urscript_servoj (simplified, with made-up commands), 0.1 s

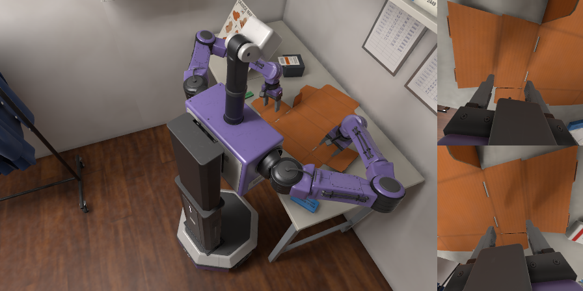R joints 100 57 70 109 -58 -83 69, 477 -202 60, 0 18 -98, 6 -98 -18, 64. L joints 98 53 72 115 -63 -80 87, 453 147 59, 2 -19 -98, 7 -98 19, 64. Torso joints 700. Base. Camera -363 -432 1086, 36 44 -82, 79 -62 1
right: servoj([1.7403, 1.0024, 1.2302, 1.9097, -1.0095, -1.4428, 1.2060])
right: rq_move(82)
left: servoj([1.7131, 0.9219, 1.2631, 2.0105, -1.1010, -1.3998, 1.5216])
left: rq_move(80)
set_torso([0.700])
set_base([0.000, 0.000, 0.0000])

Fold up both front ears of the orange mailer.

right: servoj([1.7874, 1.1033, 1.1571, 2.1682, -1.1228, -1.5031, 1.4021])
left: servoj([1.7592, 0.9476, 1.1917, 2.2363, -1.1791, -1.4661, 1.7614])
set_base([0.000, 0.000, 0.0002])
